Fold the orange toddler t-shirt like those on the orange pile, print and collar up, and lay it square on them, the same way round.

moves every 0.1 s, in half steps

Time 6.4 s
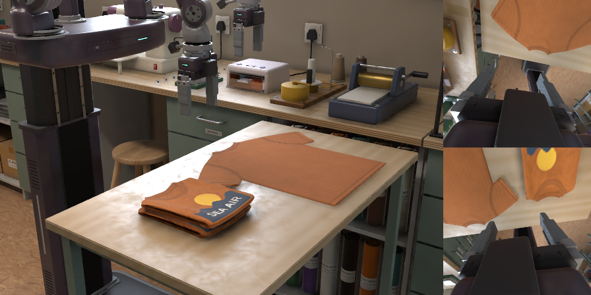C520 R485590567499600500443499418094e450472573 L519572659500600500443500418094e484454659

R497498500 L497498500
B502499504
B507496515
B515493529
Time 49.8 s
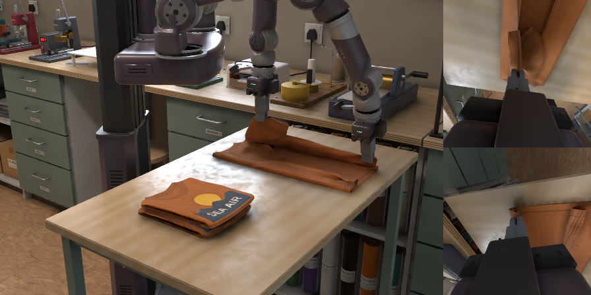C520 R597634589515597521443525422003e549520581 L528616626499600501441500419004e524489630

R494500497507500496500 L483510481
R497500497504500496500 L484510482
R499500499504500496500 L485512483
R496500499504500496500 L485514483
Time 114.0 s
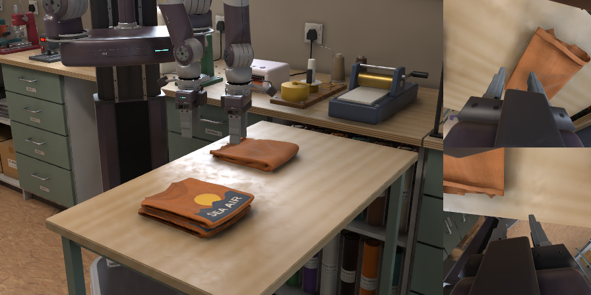C520 R477621612499600500468500405049e447502625 L512622600500600500532500595050e503496616

R544504506501518499500 L536502485500518500500
R541506506501516499500 L535504486500516497500
R538506506501514499503 L532506486500514497503
R536508506503514497500 L531508488503514497500
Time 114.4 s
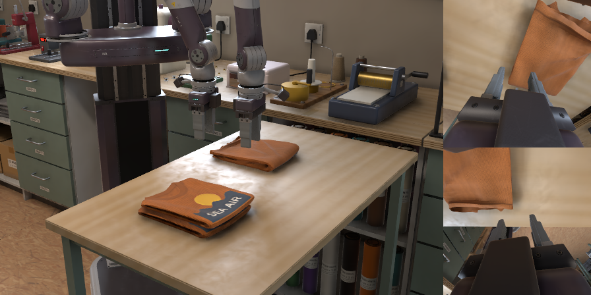C520 R487623613499600501456501410052e451506627 L520623597500600501544499590053e508499616

R537510505504514496500 L528510488504512496500
R534512505506512494500 L527512489506512494500
R531512502507510493500 L525512491507510496500
R528512502508508494500 L521512492507510496500
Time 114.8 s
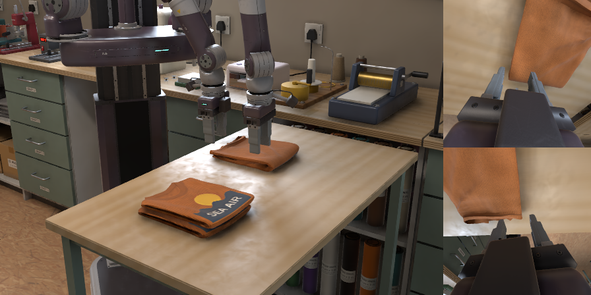C520 R494626614503600506449506414052e453512626 L527626595503600506551494586053e511503615

R527512504507508496503 L518512492506510494503
R523512502506508494500 L517512494506508494500
R520512502506506494500 L514510497506506494500
R518510501506504494500 L511510497504504496500
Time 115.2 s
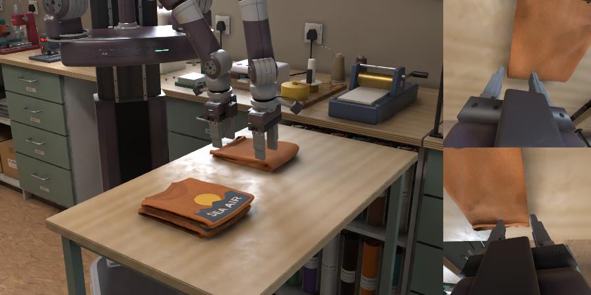C520 R500629614506599510444512418055e455517625 L530629593507599510556488582056e511508613

R513508501504504496500 L508508497504504496500
R506504500 L504504498
hold
hold
hold
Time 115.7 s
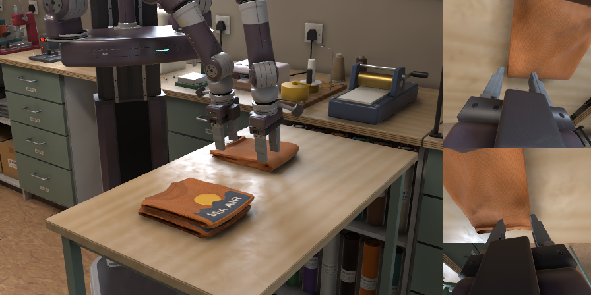C520 R501630614508599511443514419055e455520624 L532630593508599511557486581056e511510613

hold
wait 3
R496504502 L499502501
R494508500 L497508503
R496512499 L497512503
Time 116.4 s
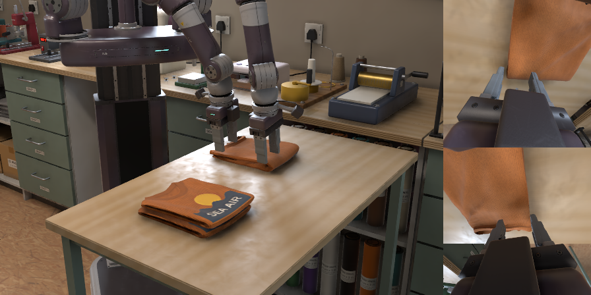C520 R501632614508599511443514419055e455520624 L531632593508599511557486581056e511511612

R496514499500502500500 L497514503
R496516499 L499514504
R496516499 L499514504500500500500
R496512499 L497512503
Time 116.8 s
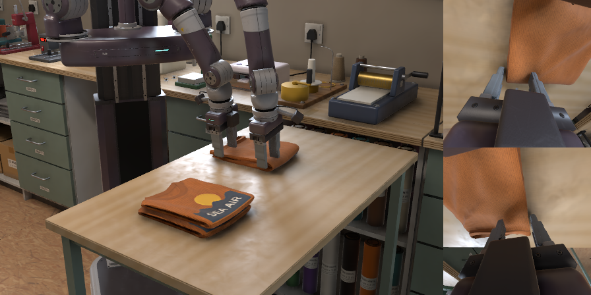C520 R501636613508599511443514419055e456524624 L532635594508599512557486581056e512514612

R497508500 L497510503
R496506502
hold
hold
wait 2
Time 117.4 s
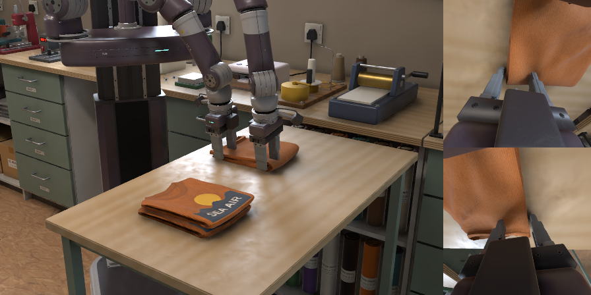C520 R500637613508599511443514419055e456525623 L532637594508599511557486581056e512515612

hold
R499500501 L499500501
R499502501 L499504501
R499504501 L497504503
R499504501 L497504503
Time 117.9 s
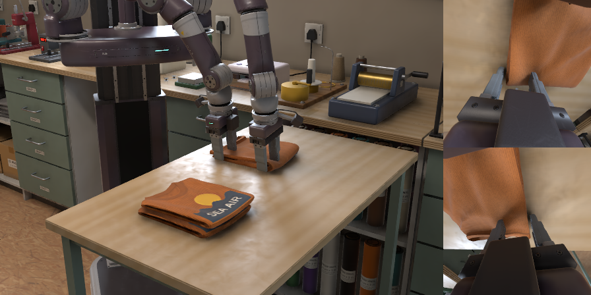C520 R500638613508599511443514419055e456526623 L532638594508599511557486581056e512516612

R499504501 L497504503
R499504501 L499504501
R499504501 L499504501
R499504501 L499504501
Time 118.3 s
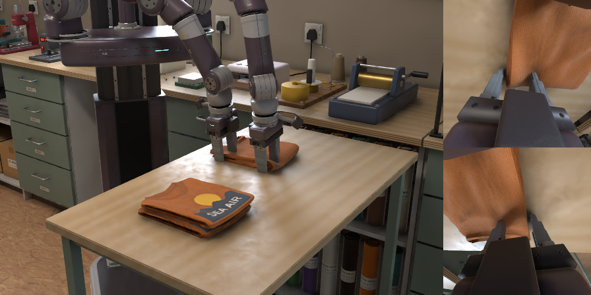C520 R501639613508599511443514419055e456527623 L532639594508599511557486581056e512517611

R499506501 L497504503
R497506503 L497504503
R497504503
R497504503 L500502503
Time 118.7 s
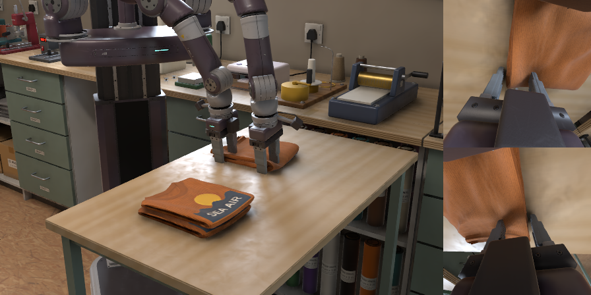C520 R501640613508599511443514419055e456528624 L532639594508599511557486581056e512518611

hold
L499504501
R497506503
hold
R497504503
hold
R499504504 L502504504
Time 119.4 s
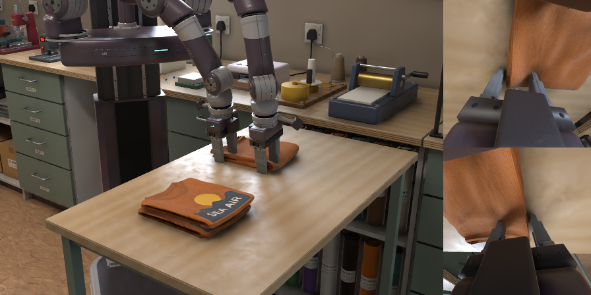C520 R501640613508599511443513419055e456528624 L532639594508599511557486581055e513518611

R500504506501500499496 L503502506500500500496
R502504507 L502502507
R502504510501500499493 L502502507500500500495
R503504508 L502502507
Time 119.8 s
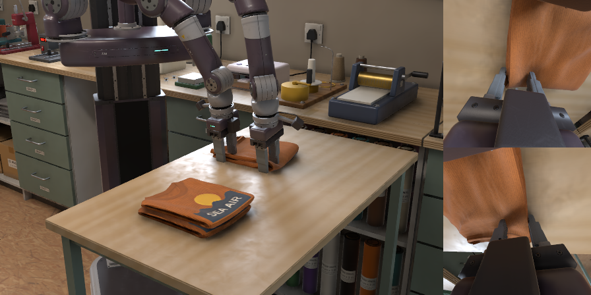C520 R501640614508599511443514419047e456528624 L532639595508599512557486581047e513518612

R502504507500500500495 L503502506500500500496
R502504507 L503504506
R499502507500500500496 L502504507500500500496
R499504507 L502502507
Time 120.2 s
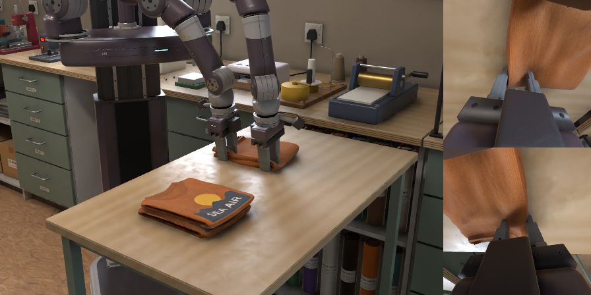C520 R502640615508599511443514419039e457529625 L533639596508599512557486581039e514518612

R500504506500500500495 L502502507499500499495
R500504508 L502504507
R499504507500500500496 L502504507499500501495
R499504507
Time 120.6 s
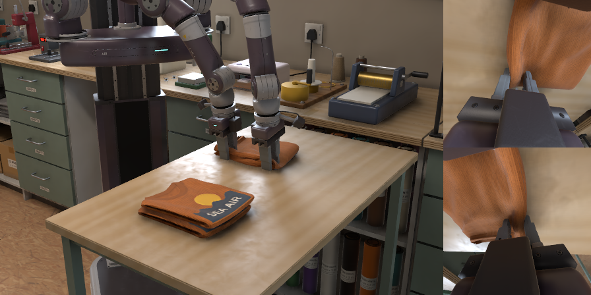C520 R503640616509599511443514419031e457529625 L533639597508599512557486581030e514518613

R500506506501500501495 L502504504500500500496
R499504507 L502504507
R497504506499500501495 L502504507499500501494
R499506507 L502504507
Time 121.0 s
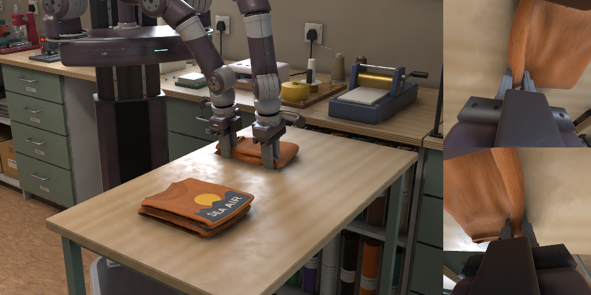C520 R503640617509599511443514419022e457529626 L534639598508599512557486581022e515517613

R499506507501500501495 L502504507500500500495
hold
R496506504499500501491 L500504503500500500491
R496504504499500501491 L500504503500500500491
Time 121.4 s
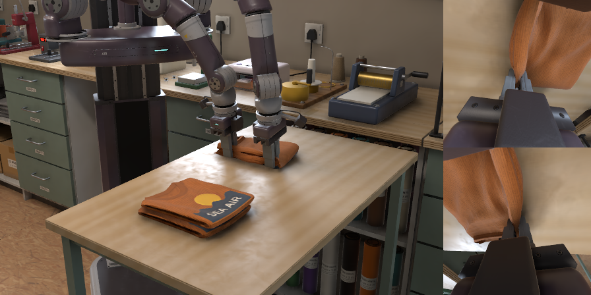C520 R504640617509599511443514419013e457529626 L534639598508599512557486581013e515517613

R496506504500500503494 L499506504500500500494
R494506503501500501494 L499504504499500501494
R494504503500498500494 L497504503499500501495
R494506503500498500495 L497506503500500500495
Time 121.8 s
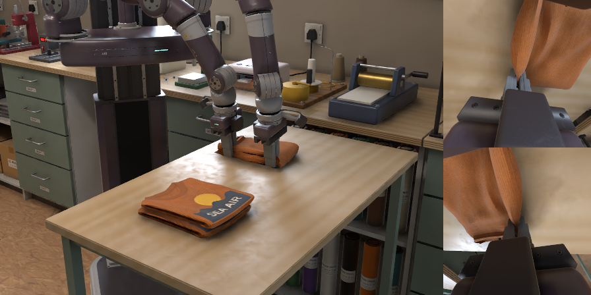C520 R504640617509599511443514419010e457529626 L535639598508599512557486581009e515517613

R494506503500500503495
hold
hold
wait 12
R494502503 L499502504499500501500
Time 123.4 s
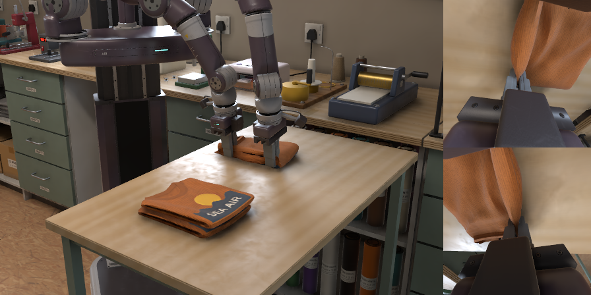C520 R504640617508599511443514419010e457529626 L535639598508599512557486581009e515517613

R494496503499500501500 L499496504
R494492503497500503500 L499492504496500502500
R496488504497500503500 L499490504496500502500
R496484504497500503500 L499486504497500503500
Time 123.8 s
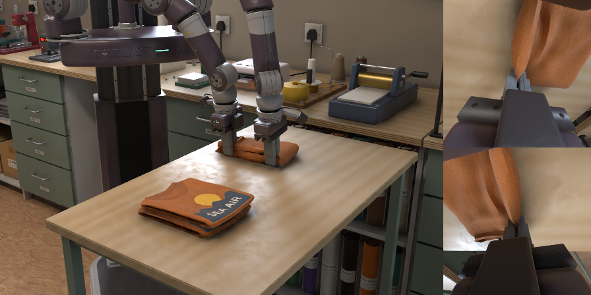C520 R504638618507599510443512419010e457527627 L535637598507599510557488581009e516515614

R496482504497500503500 L497482503497500503500
R496480504497500503500 L497482503496500502500
R497480503496500504500 L500482503494500503500
R499480504496500504500 L500480503496500504500
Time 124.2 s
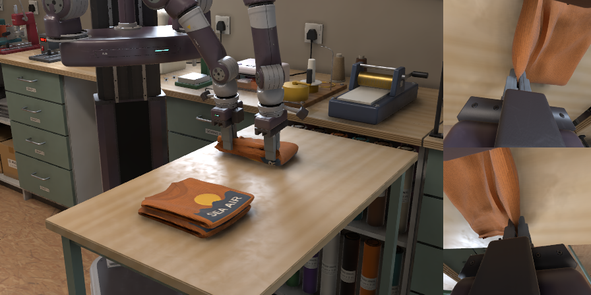C520 R504634618505600507443509419010e458523628 L535634599505600507557492582009e517511616

R499480504494500503500 L500480503496500504500
R499478504494500503500 L499480504496500502500
R500478506 L499480504496500502500
R499480504497500503500 L500480503497500503500
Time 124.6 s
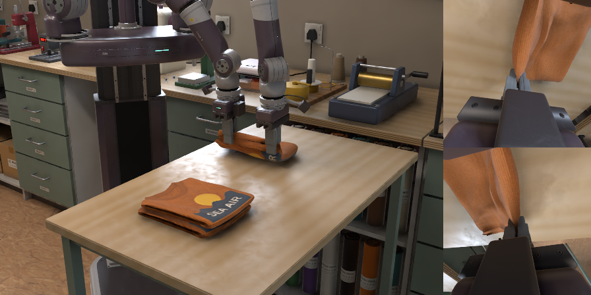C520 R504630619503600504442505418010e458520630 L535630599503600504557495582009e518507618

R499482504496500504500 L500482503496500504500
R500484503 L500484503
R499486504497500503500 L500486503496500502500
R499488504496500502500 L499488501
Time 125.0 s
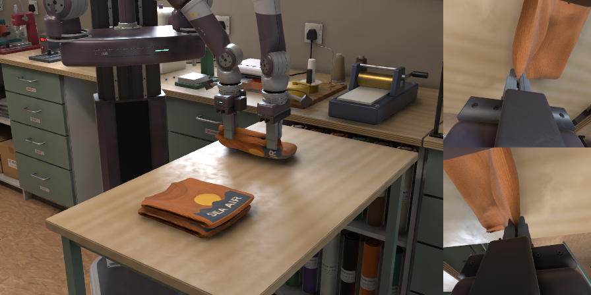C520 R505627619501600502442502418010e458518632 L536627600501600501557499582009e519504620

R499490504496500502500 L499488501499500501500
R497494503 L499492501499500501500
R499496501
hold
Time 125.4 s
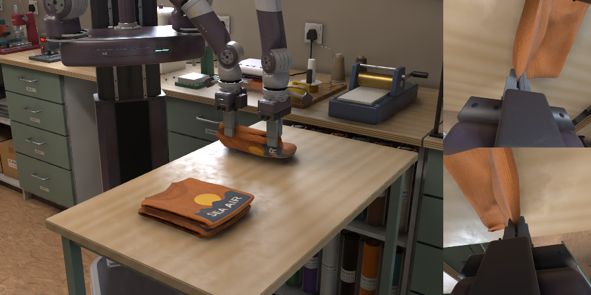C520 R505625620500600500442500418010e458517633 L536625600500600500558500582009e519503621

hold
hold
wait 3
R496490502e500494500 L499490501e501494499
R496476502e500482500 L499476501e501480499
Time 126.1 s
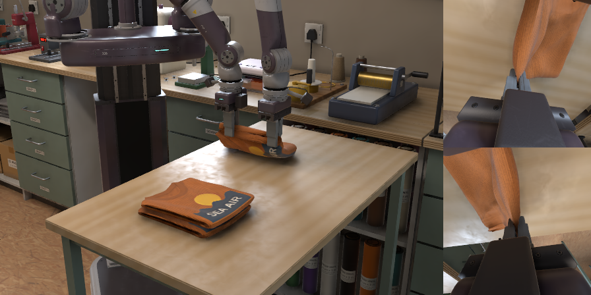C520 R505625620500600500442500418010e458516633 L536625600500600500558500582009e519502621

R499462501e501468499 L497462500e501466499
R499452501e503456500 L496452502e500456500
R496442502e500448500 L497442503e500448503
R496442502e500448500 L497442503e500448503
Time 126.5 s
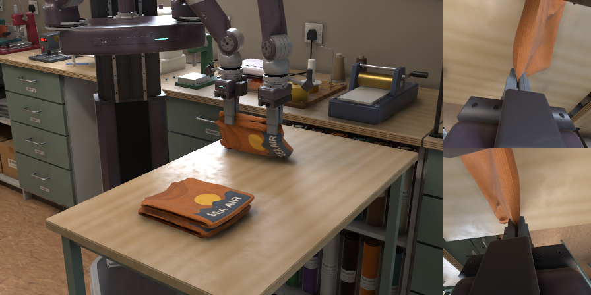C520 R505616620500600500442500418010e458506633 L536616600500600500558500582009e519492621

R499448501e500454500 L499448501e501454501
R497456503e501462499 L499456499e501460499
R496458502e501462499 L497458500e501462499
R497456500e501460499 L499456501e500458500
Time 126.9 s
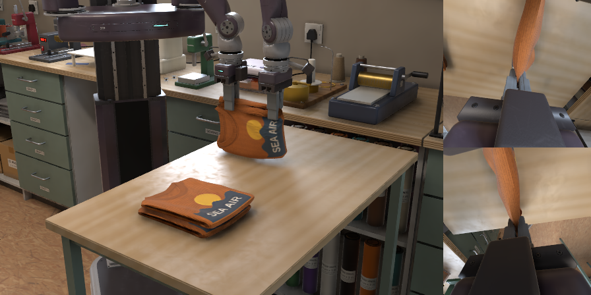C520 R505605620500600500442500418010e458496633 L536605600500600500557500582009e519482621

R497456500e501460499 L499454501e501458501
R497460503e501464499 L499458501e501462499
R497468503e503472500 L496468502e504470496
R496482502e503486500 L496484502
